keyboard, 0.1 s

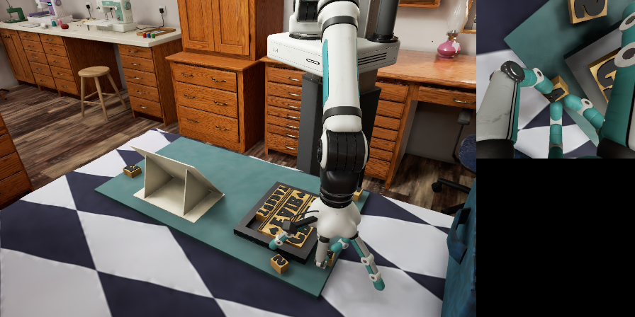R 168 536 485, 0 100 0, 50 0 87, 22, tips 0 -19 132, 107 -35 134, 11 15 133, -10 15 133, -107 -35 133. Base. Camera 567, -2 52 86, 100 4 0

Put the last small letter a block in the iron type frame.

> a1 r10 e1 x15 index -2 0 1 little 1 1 1
